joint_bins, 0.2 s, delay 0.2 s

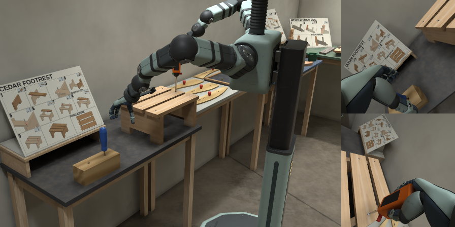R joints 140 49 45 125 45 9 -33, 481 -183 333, 4 5 -100, 96 27 5, 36, tips 6 14 103, 19 61 105, 4 64 105, -11 67 102. L joints 138 62 18 113 25 10 -61, 492 343 218, 1 0 -100, -99 17 -1, 80, tips 12 7 104, 18 -85 105, 4 -86 105, -11 -86 102. Torso joints 806. Base. Camera -245 1576 832, 36 -85 -38, -92 -40 2

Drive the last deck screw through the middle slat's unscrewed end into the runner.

128 128 128 128 128 128 128 66 128 128 128 128 128 128 128 128 128 128 128 128 128 128 128 128 128 128 128 252 128 128 128 128 128 128 128 128 128 128 128 128 128 128 128 128
